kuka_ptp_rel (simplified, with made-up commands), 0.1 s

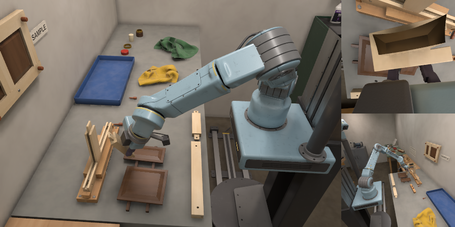R joints -68 50 -51 102 32 33 -33, 560 278 122, 40 -10 -91, 38 -89 26, 35. Torso joints 582. Base. Camera 408 843 745, 3 -77 -63, -100 -6 2

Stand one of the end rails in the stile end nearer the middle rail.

PTP_REL {A1 -0.02, A2 1.84, A3 -0.99, A4 -3.12, A5 3.12, A6 -0.83, A7 3.26}
GRIP(0.0)
